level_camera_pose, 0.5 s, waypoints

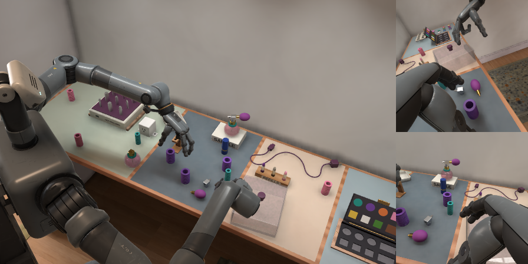R 130 1084 836, -41 87 28, 57 0 82, 92, tips 16 -8 123, 29 101 125, 6 101 125, -13 40 66. L -64 1070 1050, -14 94 -31, -92 0 39, 96, tips 16 12 122, 29 -103 125, 6 -105 125, -13 -40 67. Base. Camera 1230, 2 68 73, 100 -3 0
R533771459459587528557500582092t500500500i500500500m500500500r500500500 L484767513486594469408500539096t500500500i500500500m500500500r500500500 B500500500

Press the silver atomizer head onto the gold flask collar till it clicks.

R533771459458587528557500582092t500499500 L506780506483596476418500557058t500479502i498523500m500524500r500500499 B500500499
